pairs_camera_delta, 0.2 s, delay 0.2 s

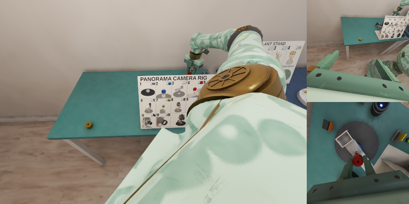R 248 -190 799, 2 64 77, 64 58 -50, 31. L -542 187 117, 23 -15 96, 94 27 -19, 110. Base. Head -54 50. Camera 633, 0 -64 -77

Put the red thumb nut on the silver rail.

R: position x=+5 y=-1 z=+7 rotation rx=+0.2 ry=-0.5 rz=+0.5 grip=-10 | L: position x=+0 y=+0 z=+0 | base forward=+0 left=+0 turn_left=+0.0
